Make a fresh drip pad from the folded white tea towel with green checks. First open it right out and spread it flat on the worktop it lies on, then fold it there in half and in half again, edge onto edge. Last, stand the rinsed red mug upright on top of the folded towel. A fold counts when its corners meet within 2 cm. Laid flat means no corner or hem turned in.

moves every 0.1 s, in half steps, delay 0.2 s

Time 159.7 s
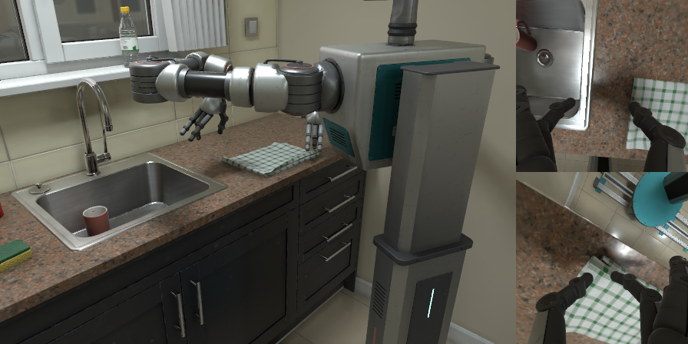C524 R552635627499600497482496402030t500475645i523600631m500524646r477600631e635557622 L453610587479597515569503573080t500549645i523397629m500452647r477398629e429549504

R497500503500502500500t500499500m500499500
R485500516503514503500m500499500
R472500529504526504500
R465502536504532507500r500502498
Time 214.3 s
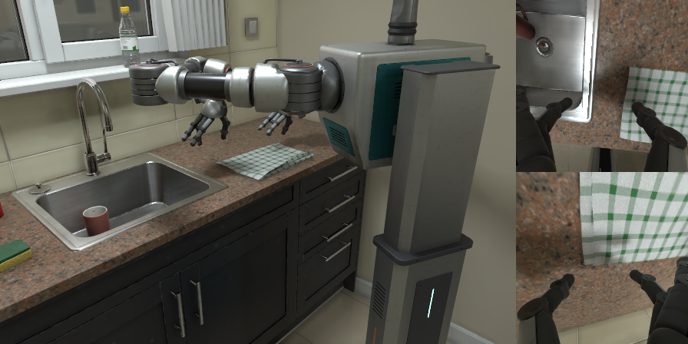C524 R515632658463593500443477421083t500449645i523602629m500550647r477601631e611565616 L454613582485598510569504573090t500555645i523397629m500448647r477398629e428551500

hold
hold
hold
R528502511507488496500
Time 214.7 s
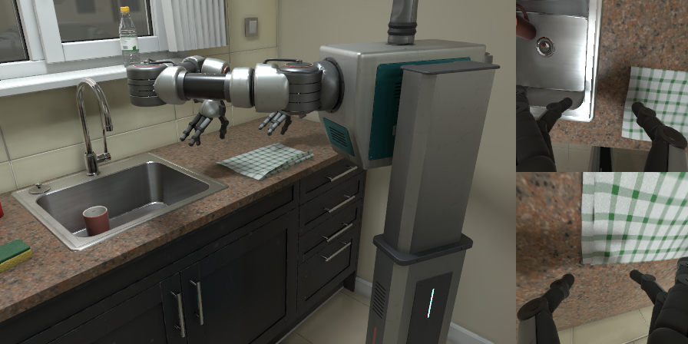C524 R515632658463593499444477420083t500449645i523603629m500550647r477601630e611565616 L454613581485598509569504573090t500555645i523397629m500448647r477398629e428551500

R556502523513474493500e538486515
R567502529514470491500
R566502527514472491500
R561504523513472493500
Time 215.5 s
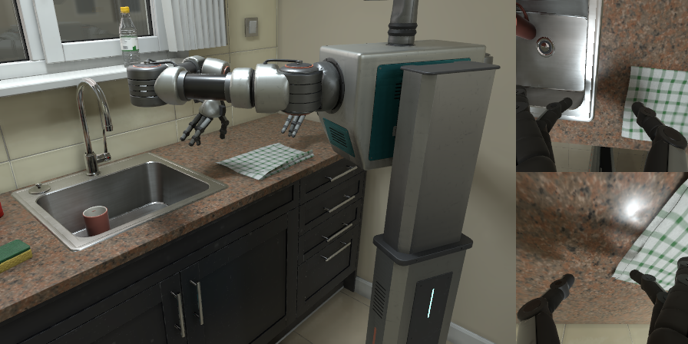C524 R536633666470595503474495404083t500449645i523603629m500550647r477601630e627564620 L454613581485598509569504573090t500555645i523397629m500448647r477398629e428551500

R528512511501468504500
R527514509500468506500
R526514508499468504500e503504500
R527514509499468504500
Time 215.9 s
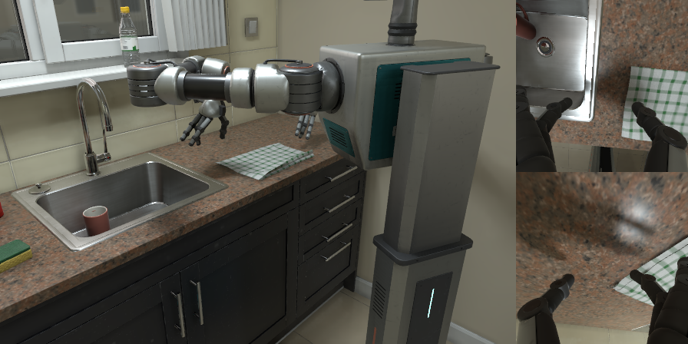C524 R543636669467594497499496400083t500449645i523603629m500550647r477601630e631567621 L454613581485598509569504573090t500555645i523397629m500448647r477398629e428551500

R526512511500468506500
R520512508501474504500
R514508505500482503500
hold
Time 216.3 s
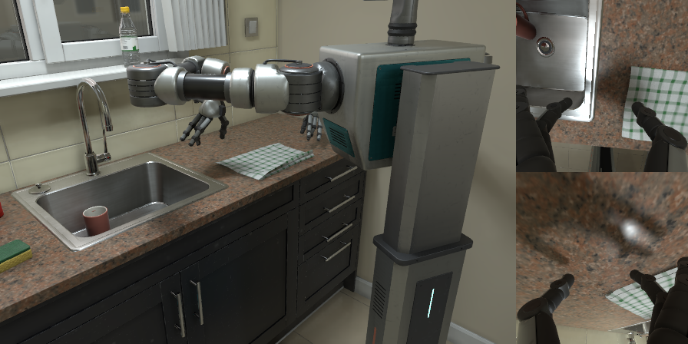C524 R549639671465593488523497403083t500449645i523603629m500550647r477601630e631568620 L454613581485598509569504573090t500555645i523397629m500448647r477398629e428551500

R500502500500498500500
hold
R500500500
hold
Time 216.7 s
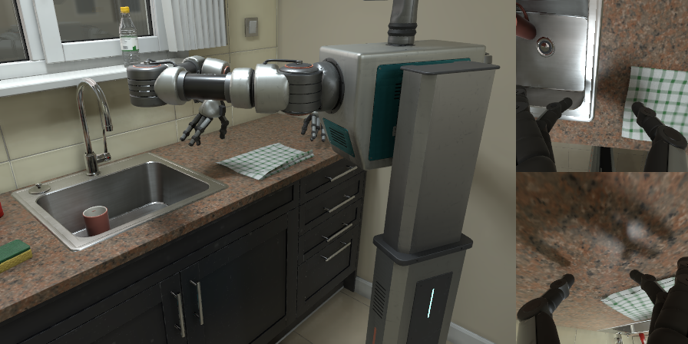C524 R550640671465593486529497404083t500449645i523603629m500550647r477601630e630569620 L454613581485598509569504573090t500555645i523397629m500448647r477398629e428551500

hold
R501500501
hold
R500500503
hold
R500500500
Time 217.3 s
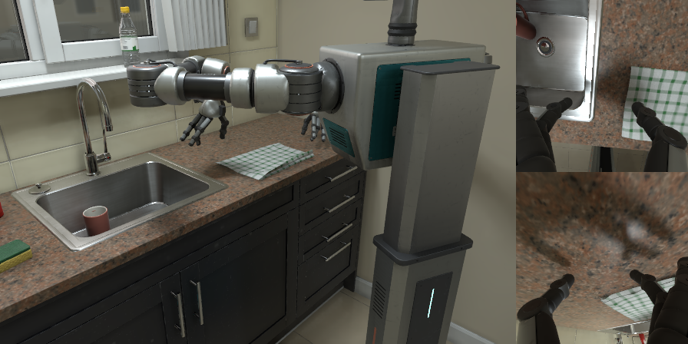C524 R550640672465593486529497404083t500449645i523603629m500550647r477601630e630569620 L454613581485598509569504573090t500555645i523397629m500448647r477398629e428551500

hold
R487500490499500499500
R459500474496498496500
R439500463491498494500
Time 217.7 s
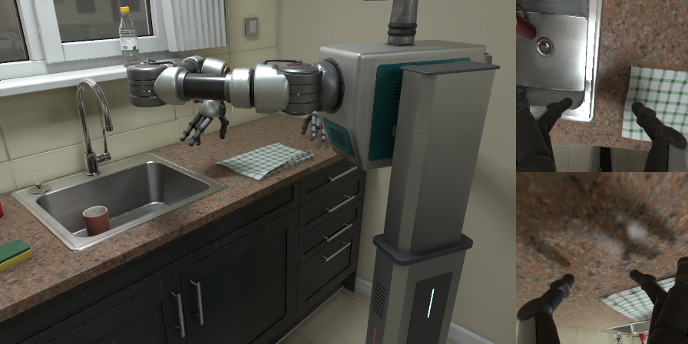C524 R549640671465593486529496404083t500449645i523603629m500550647r477601630e629569620 L454613581485598509569504573090t500555645i523397629m500448647r477398629e428551500

R434500459490500493500
R434500459490500493500
R434498459490498496500e422494477
R443502461493498496500e430494477
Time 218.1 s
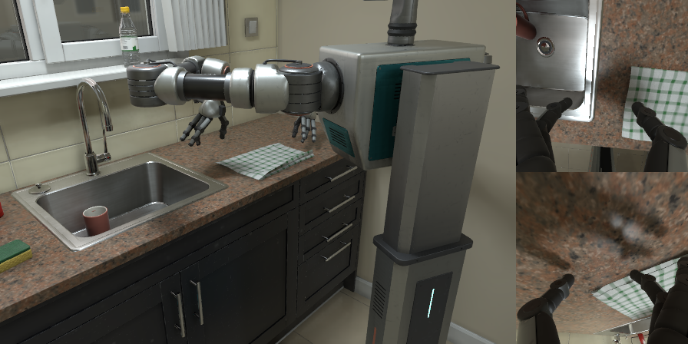C524 R535640662470593479529488405083t500449645i523603629m500550647r477601630e615569617 L454613581485598509569504573090t500555645i523397629m500448647r477398629e428551500

R459508474496500496500
R474514483
R484514490
R489510495
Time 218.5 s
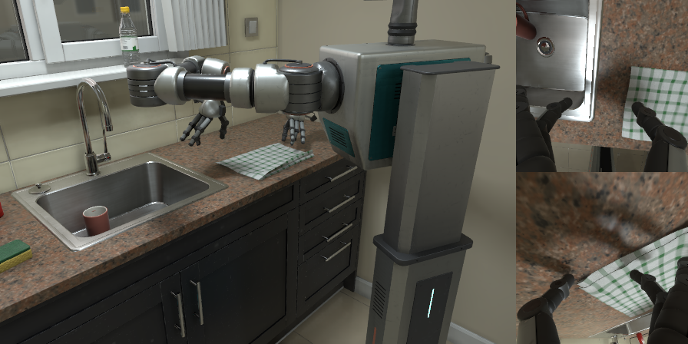C524 R526641656472593475529483406083t500449645i523603629m500550647r477601630e603569612 L454613581485598509569504573090t500555645i523397629m500448647r477398629e428551500

R490506493
R489506492
R489506492
R490506493
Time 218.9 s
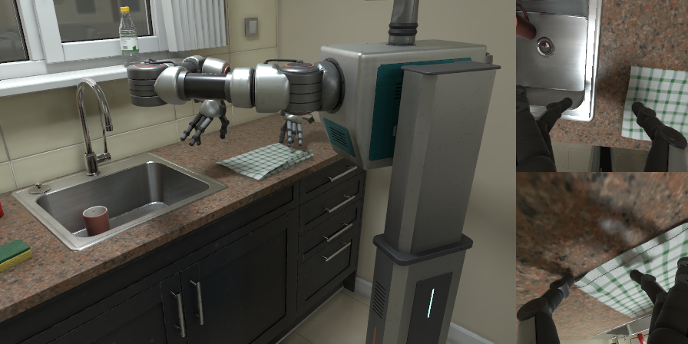C524 R524642654472593476529484406084t500448645i523603629m500550647r477601630e601570611 L454612581485598509569504573090t500555645i523397629m500448647r477398629e428551501

R491506492t500500501
R490506490497498500500
R490506490
R491502492
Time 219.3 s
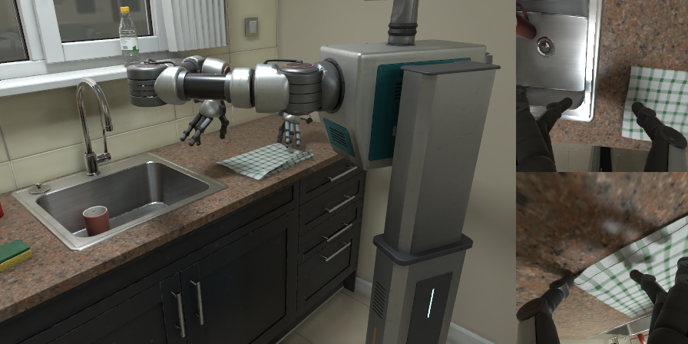C524 R521642653472593476529485406084t500448645i523603629m500550647r477601630e599570610 L454612581485598509569504573090t500555645i523397629m500448647r477398629e428551500

R496498496
R501494499
R507488504t500501500
R524486515501500501500
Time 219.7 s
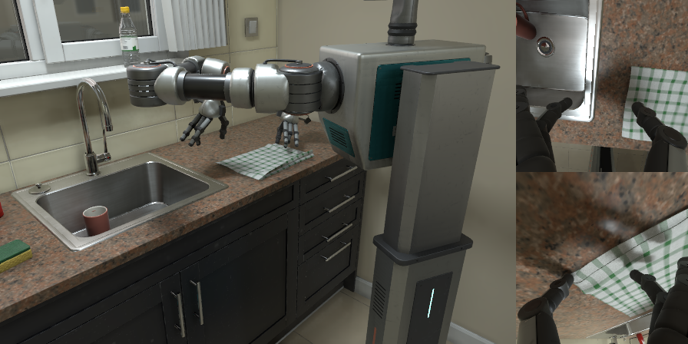C524 R520641652472593475530484406084t500448645i523603629m500550647r477601630e598570610 L454613581485598509569504573090t500555645i523397629m500448647r477398629e428551500

R550492532506500503500
R569498541507500504500e581494534
R574500544506502506500e583494530
R573500545509502506500e580498524
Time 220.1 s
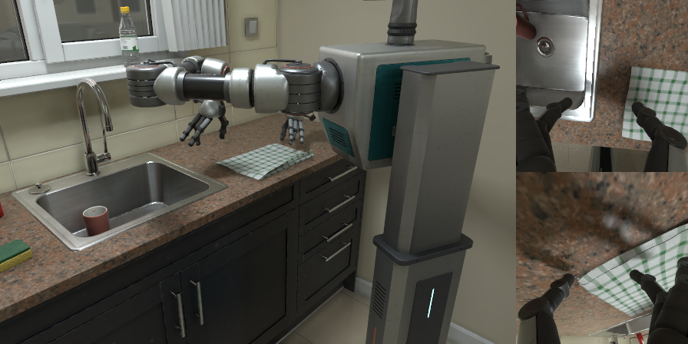C524 R530639658470593479530488405083t500448645i523603629m500550647r477601630e610569615 L454613581485598509569504573090t500555645i523397629m500448647r477398629e428551500

R571502544509500506500e572500517
R567502540507500504500
R556500534506502503500
R539500523503500503500
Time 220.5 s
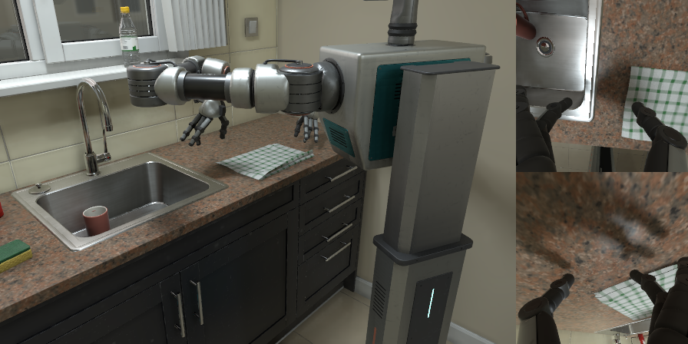C524 R545640668466593485529495405083t500448645i523603629m500550647r477601630e626568619 L454613581485598509569504573090t500555645i523397629m500448647r477398629e428551500

R517500511501500501500
hold
hold
hold
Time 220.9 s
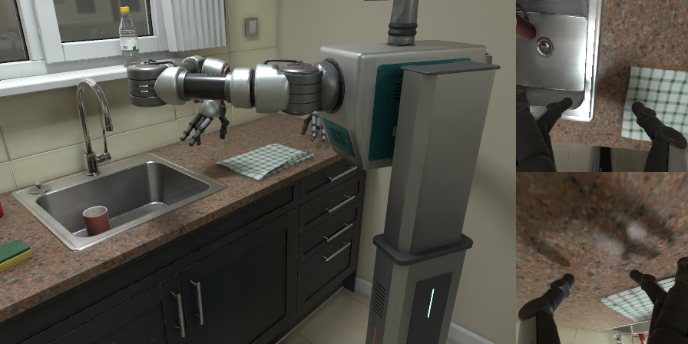C524 R550640672465593486529497404083t500448645i523603629m500550647r477601630e630569620 L454613581485598509569504573090t500555645i523397629m500448647r477398629e428551500

hold
R490494476504494487500
R478488454511488474500
R471484444512484470500
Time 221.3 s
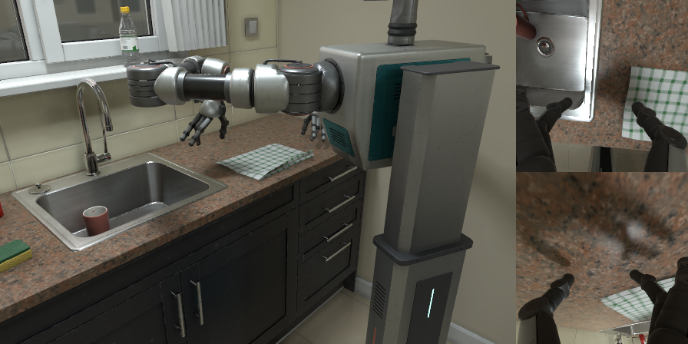C524 R549639670469594487530497405083t500448645i523603629m500550647r477601630e629568620 L454613581485598509569504573090t500555645i523397629m500448647r477398629e428551500

R472482442511486469500e463466498
R471486441509486470500e455468495
R471490441509488473500
R462498433507490481500
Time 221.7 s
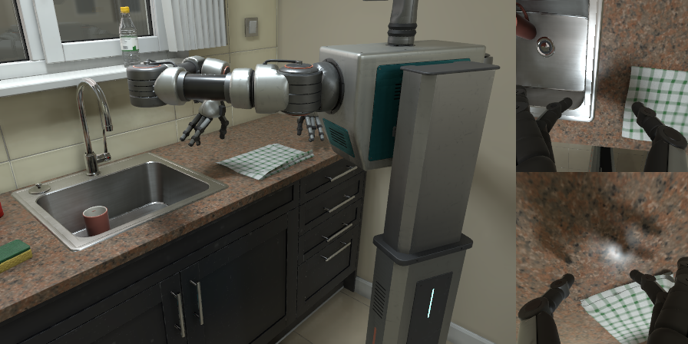C524 R544636657492599494540497408083t500448645i523603629m500550647r477601630e622561620 L454613581485598509569504573090t500555645i523397629m500448647r477398629e428551500

R456506427504494490500
R461508437
R472508457499500499500
R485506478
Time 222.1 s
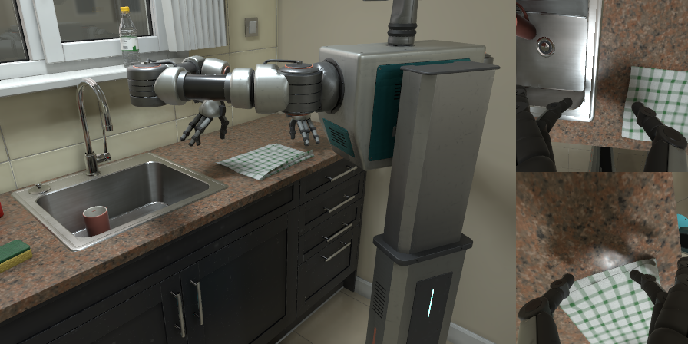C524 R536636643502600498544497410083t500448645i523603629m500550647r477601630e615560618 L454613581485598509569504573090t500555645i523397629m500448647r477398629e428551500

hold
hold
hold
R500514500
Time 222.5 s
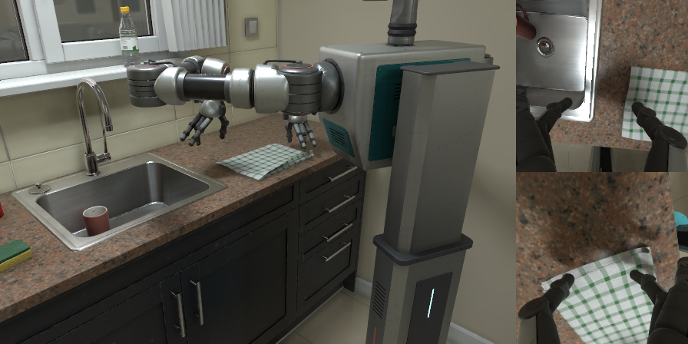C524 R534637640502600497544496410083t500448645i523603629m500550647r477601630e614561617 L454613581485598509569504573090t500555645i523397629m500448647r477398629e428551500

R499526501e491508497
R499530501
R501524501
R500518500
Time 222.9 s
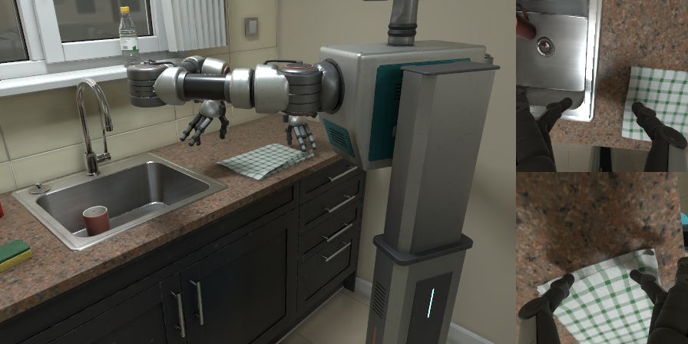C524 R534642640502600497544496410083t500448645i523603629m500550647r477601630e612563617 L454613581485598509569504573090t500555645i523397629m500448647r477398629e428551500

R500512500
hold
Rt500497500m500502500
R500508500m500503500
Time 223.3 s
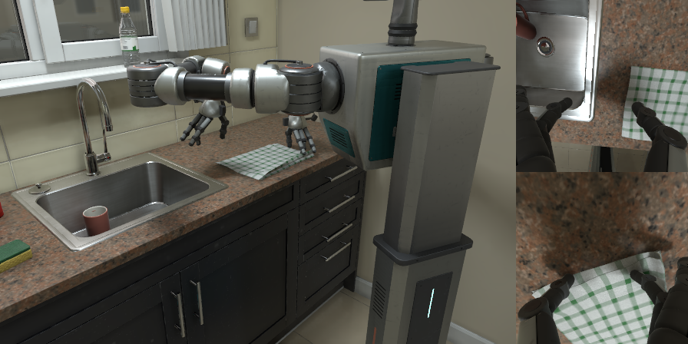C524 R534643640501600497544497410084t500448645i523603629m500550647r477601630e612564617 L454612581485598509569504573090t500555645i523397629m500448647r477398629e428551500

R503508497t500496500m500504500
Rt500495500m500505500
R503508497t500495500m500505500
Rm500505500
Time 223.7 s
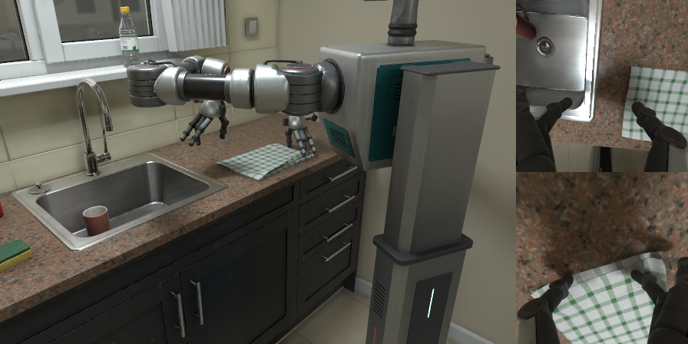C524 R534644640501600497544497410088t500446645i523603629m500551646r477601630e613564617 L454613581485598509569504573090t500555645i523397629m500448647r477398629e428551500

Rm500504500
hold
Rt500497499
Rt500494499m500505500
R501508499t500493499m500506500
R503508497499498499500m500506500
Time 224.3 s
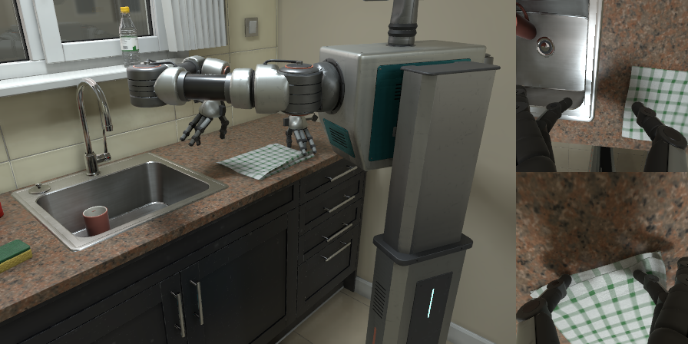C524 R534644639501600497544497410094t500443645i523603629m500555647r477601630e613564617 L454612581485598509569504573090t500555645i523397629m500448647r477398629e428551500

R503508497t500495500m500505500
R503508497500498500500
Rm500505499
hold
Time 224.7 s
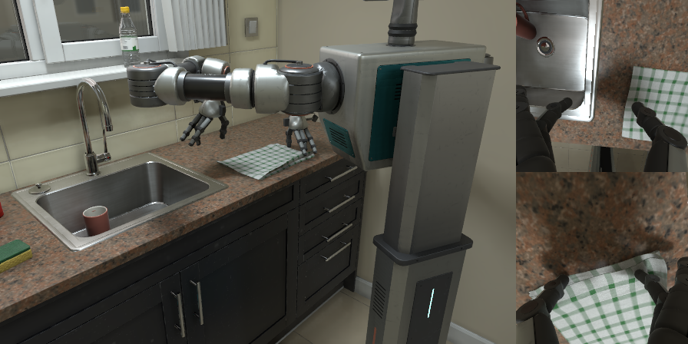C524 R535644639501600497545497411100t500439644i523603629m500557647r477601630e614564617 L454612581485598509569504573090t500555645i523397629m500448647r477398629e428551500

hold
R501500499t500499500
R503494500
R501482501t500501500
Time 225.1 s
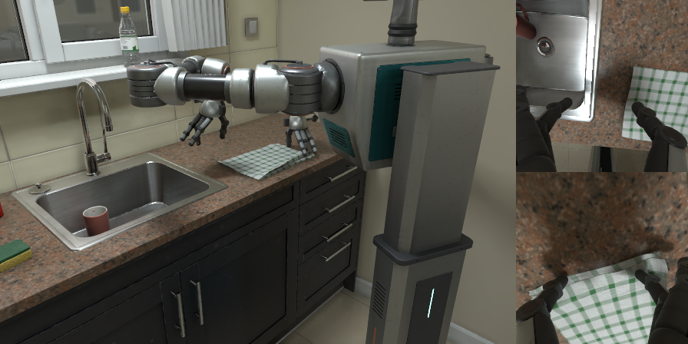C524 R535644639501600497545497411103t500438644i523603629m500559646r477601630e614564617 L454613581485598509569504573090t500555645i523397629m500448647r477398629e428551500

R503472500t500504501i500499501m500495501r500501499
R517462500t500508502i500496504m500488502r500499501
R528460500t500502500i500501500m500497500r500501499
R523474500t500502500i500500499m500497500
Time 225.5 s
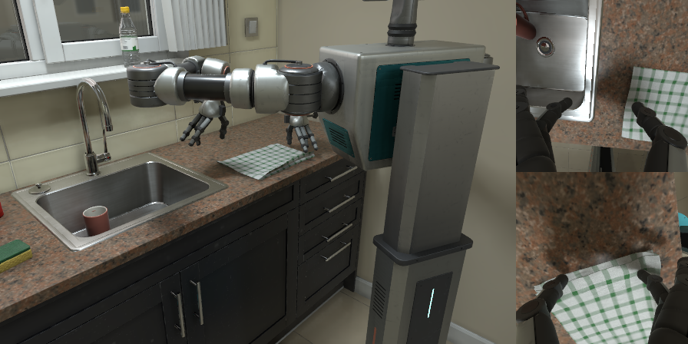C524 R536638639502600497545497411097t500441645i523602630m500557647r477601631e617561618 L454613581485598509569504573090t500555645i523397629m500448647r477398629e428551500

Rt500498499i500501499m500503499r500502498
Ri500502498
Rt500499500i500503497r500503497
hold
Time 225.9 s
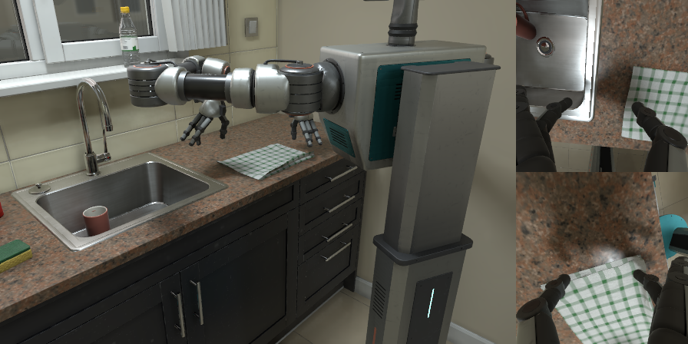C524 R539635639501600497545497411096t500442645i523600632m500556647r477600631e620559620 L454613581485598509569504573090t500555645i523397629m500448647r477398629e428551500

Ri500503497m500501500
R501500501500524500500t500507500i500503497m500494500r500502498
R500500500500564497500t500513500i500503497m500488500e499494499
R500500500500592497500m500488500
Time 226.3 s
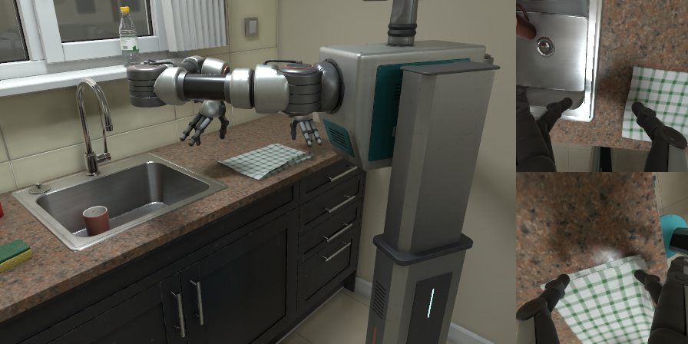C524 R539635639501600497539497408096t500442645i523600632m500556646r477601631e620559619 L454612581485598509569504573090t500555645i523397629m500448647r477398629e428551500

R499500501503602497500m500488500
R496502493501588499500t500505500m500495500e500498500
R490502479500556500500t500504500m500495500
R485504469500536500500t500506500
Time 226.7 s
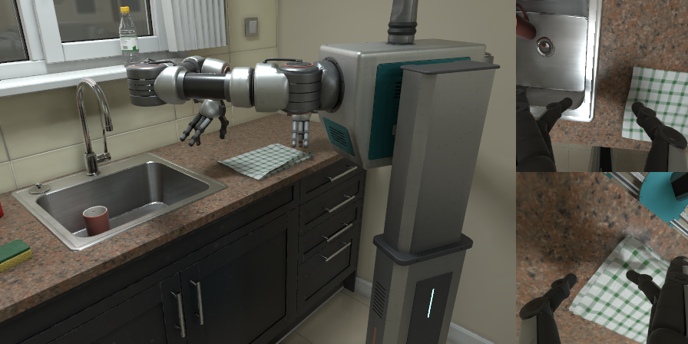C524 R539635638501600497471498404071t500453645i523599632m500542646r477600632e620558619 L454613581485598509569504573090t500555645i523397629m500448647r477398629e428551500

R482504466501530501500t500498500i500503497m500493500r500502498
R482504466501528501500t500498500m500499500r500503497
R484504465501528501500t500503500i500504497r500503497
R485506466501528501500m500497500r500503497
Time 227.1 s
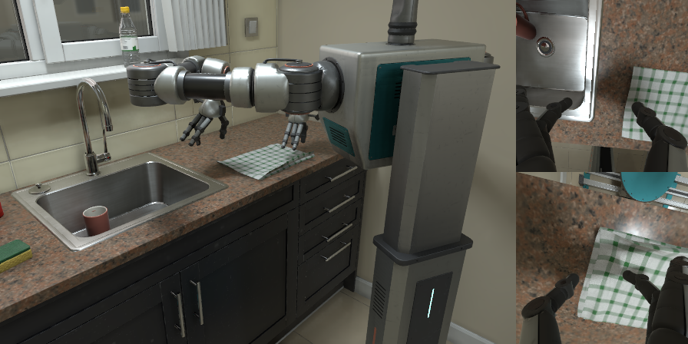C524 R535636631500600498448498415065t500454645i523599633m500537646r477599632e618559619 L454613581485598509569504573090t500555645i523397629m500448647r477398629e428551500

R487506468500528500500t500501500m500501500
R494512472500522500500t500501500m500499500
R507524476t500502500m500502500r500504496e507506501
R515524479499504501500
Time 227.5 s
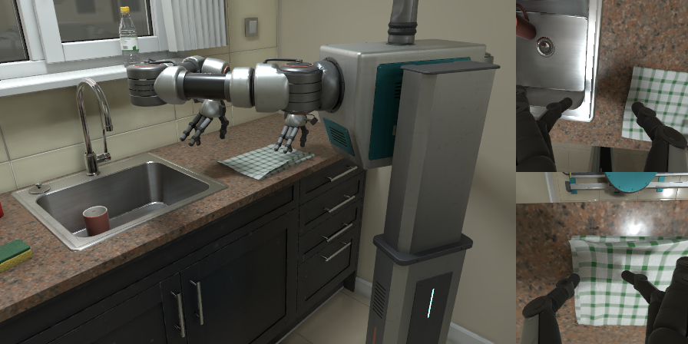C524 R533637624499600499432499427063t500457645i523602629m500538646r477599633e617560618 L454613581485598509569504573090t500555645i523397629m500448647r477398629e428551500

R518514481
R521506481500500500500
R521504481
R517502483
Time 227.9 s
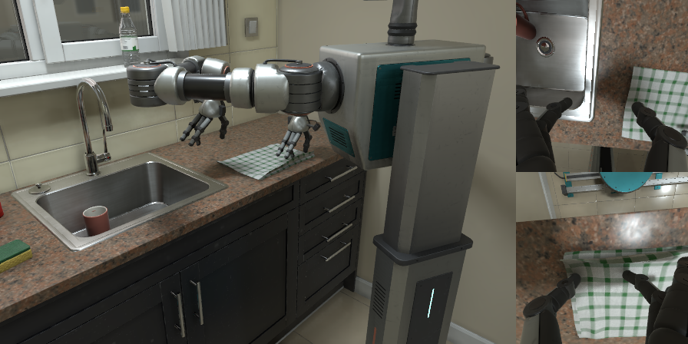C524 R537641620499600499430498428062t500459645i523603629m500539646r477599633e621561619 L454613581485598509569504573090t500555645i523397629m500448647r477398629e428551500

R514502486
R514504488
R510506490
R507508493
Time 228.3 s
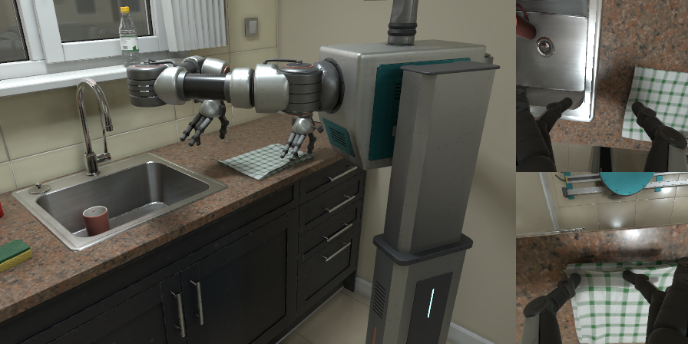C524 R540641616499600499430498428062t500459645i523603629m500539646r477599633e624562620 L454613581485598509569504573090t500555645i523397629m500448647r477398629e428551500

R504510496
R501508499
hold
hold
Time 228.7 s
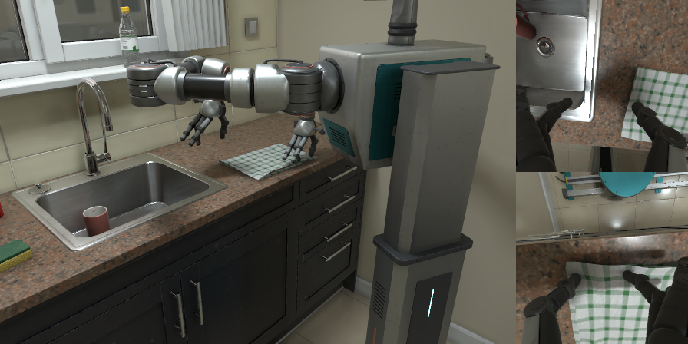C524 R541643615499600499430498428062t500459645i523603629m500539646r477599633e625563620 L454613581485598509569504573090t500555645i523397629m500448647r477398629e428551500

R500506500
R500508500
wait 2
R500500500
R501490499
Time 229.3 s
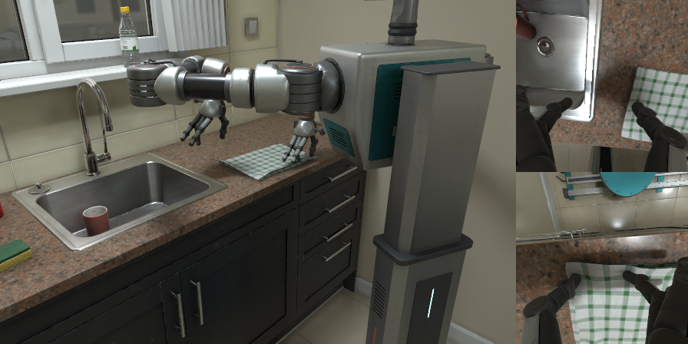C524 R541643615499600499430499428062t500459645i523603629m500539646r477599633e624563620 L454613581485598509569504573090t500555645i523397629m500448647r477398629e428551500

R500480500
R500472500
R500468500
R500468500500492500500t500497500m500503500
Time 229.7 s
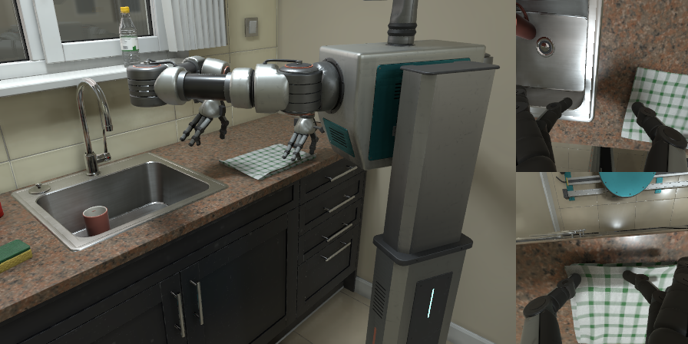C524 R541639615499600499431498428062t500459645i523603629m500539646r477599633e625561620 L454613581485598509569504573090t500555645i523397629m500448647r477398629e428551500

R500478500500456500500t500492500m500509500e499480501
R500492500500418500500t500487500m500513500e497486500
R500500500501400501500e494490500
R500502503501402501500
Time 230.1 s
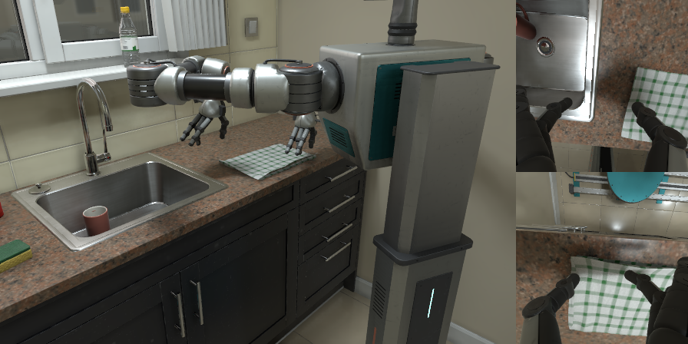C524 R541635615499600499457498410075t500453645i523603629m500546647r477599633e625557621 L454612581485598509569504573090t500555645i523397629m500448647r477398629e428551500

R500500517500428500500
R501500531500456500500
R503502537499468499500
R503502537499472499500
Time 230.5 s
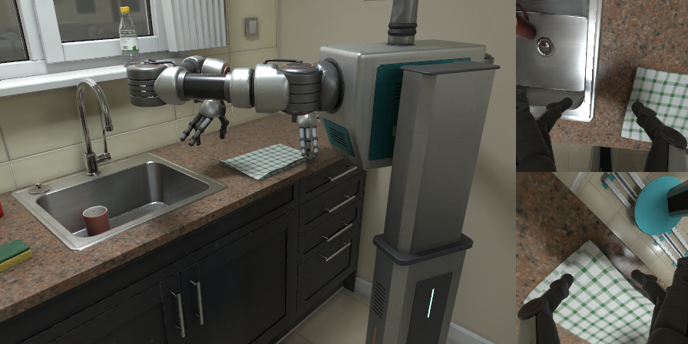C524 R541635619499600498512499401087t500447645i523603629m500552647r477599633e625556621 L454613581485598509569504573090t500555645i523397629m500448647r477398629e428551500

R502500538500472500500
R502500538500472500500
R503500537499472499500
R502502535499472499500
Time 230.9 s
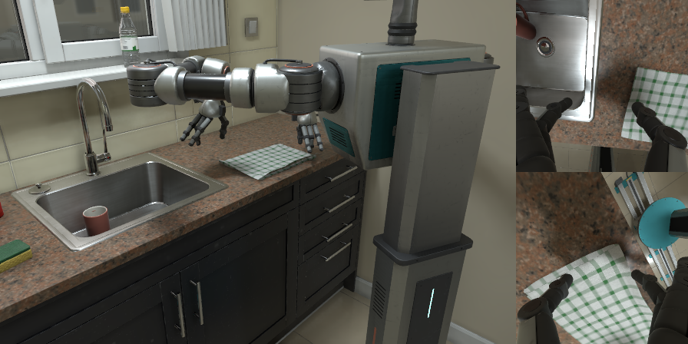C524 R542635628501600497536497407088t500446645i523603629m500552647r477599633e625557621 L454613581485598509569504573090t500555645i523397629m500448647r477398629e428551500

R501502531500474500500
R500500525500480500500
R500500514500490500500
hold
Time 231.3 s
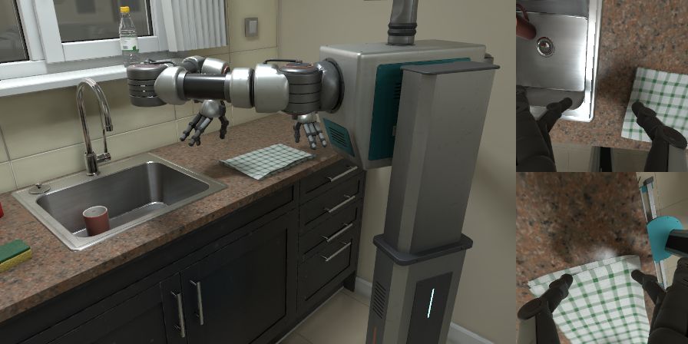C524 R542635634502600496550496414088t500446645i523603629m500552647r477599633e624557620 L454613581485598509569504573090t500555645i523397629m500448647r477398629e428551500

hold
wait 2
R500508500501498499500t500496500m500505500e499496499
R499516501501496499500t500491500m500509500e490500499
R499520501
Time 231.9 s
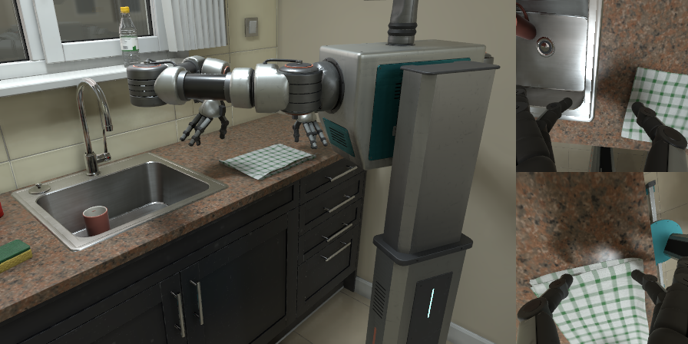C524 R542635634502600497551496414088t500446645i523603629m500552647r477599633e623557620 L454613581485598509569504573090t500555645i523397629m500448647r477398629e428551500

R500520500
R500520500
R500520500
R500518500
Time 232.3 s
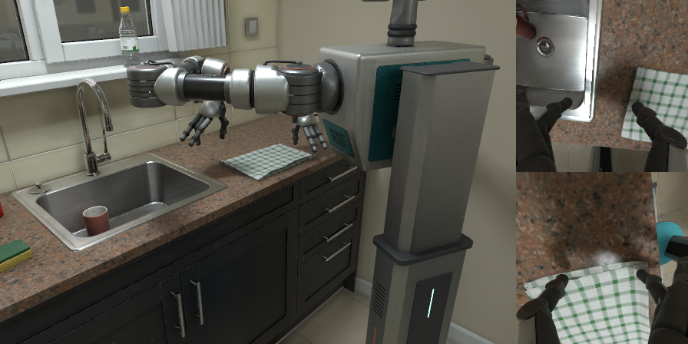C524 R542640635502600497553496415104t500438645i523603629m500560647r477599633e622559620 L454613581485598509569504573090t500555645i523397629m500448647r477398629e428551500

R500516500
R500514500
R500512500t500498500m500502500
R500510500500498500500t500498500m500502500
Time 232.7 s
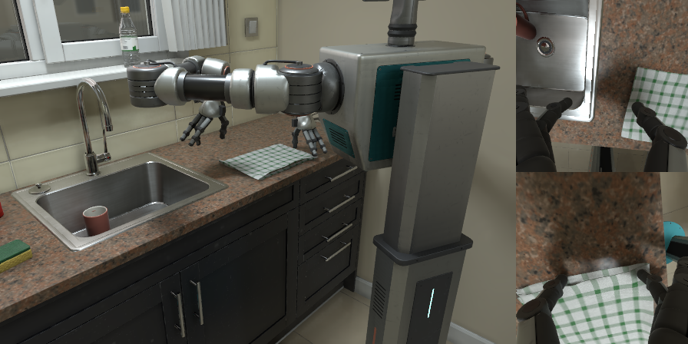C524 R542643635502600497553496415105t500438645i523603629m500561647r477599633e622561620 L454613581485598509569504573090t500555645i523397629m500448647r477398629e428551500

R497510503t500498500m500502500
R496508504497498500500t500496500m500504500
R496508504497496500500
R496508504499496499500t500494499m500506500
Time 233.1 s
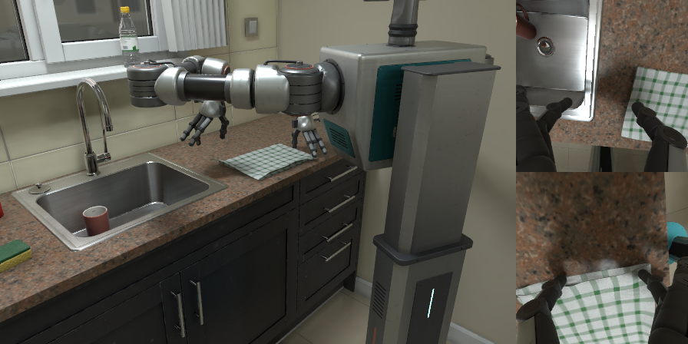C524 R542644635501600498554498416109t500436645i523603629m500563646r477599633e622562620 L454612581485598509569504573090t500555645i523397629m500448647r477398629e428551500

R496508501t500494499
R499508501499498499500t500494499
Rm500503500
hold
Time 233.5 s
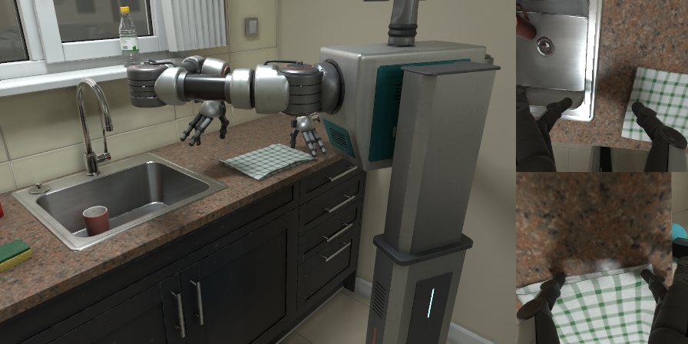C524 R541644635501600498556498417117t500433645i523603629m500567647r477599633e621562619 L454612581485598509569504573090t500555645i523397629m500448647r477398629e428551500

hold
R500506500t500502501m500499501r500504497 Lm500499500
Rt500507502i500497502m500492502r500502498 Lt500503501i500504504m500496501r500504504
Rt500509502i500494505m500490502r500498501 Lt500510501i500513510m500491501r500513510
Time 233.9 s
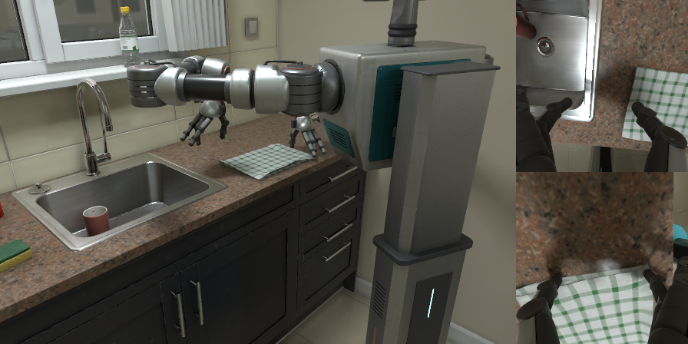C524 R541644635501600498556498417123t500429644i523603629m500570647r477599632e621562619 L454612581485598509569504573090t500555645i523397629m500447647r477398629e428551500

Ri500494505r500494504 Lt500514501i500522515m500488501r500522515
Ri500494505r500494505 Lt500517499i500523513m500487500r500524514
Ri500494505r500494505 Lt500512499i500517509
Rt500506501i500493505m500495501r500493504 Lm500492499r500509504
